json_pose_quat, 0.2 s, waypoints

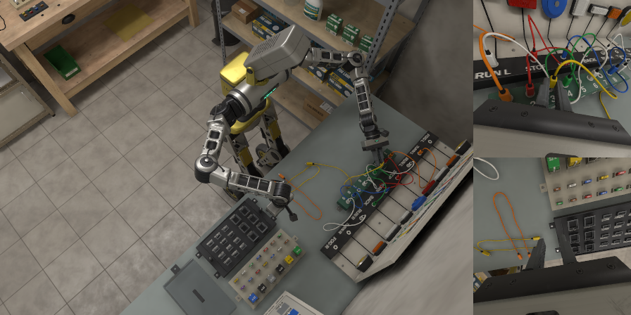R 470 -330 1027, 0 0 -100, 0 -100 0, 28. L 634 203 908, 77 -42 -47, -48 -88 0, 12. Base. Camera 726 -736 2469, -34 29 -89, 71 70 -5
{"right": {"position": [0.470, -0.330, 1.027], "rotation": [0.000, 1.000, 0.000, 0.001], "gripper": 0.028}, "left": {"position": [0.634, 0.203, 0.908], "rotation": [0.129, 0.831, -0.210, 0.499], "gripper": 0.012}, "base": [0.000, 0.000, 0.000]}

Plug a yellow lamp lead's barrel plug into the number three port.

{"left": {"position": [0.635, 0.205, 0.908], "gripper": 0.000}}
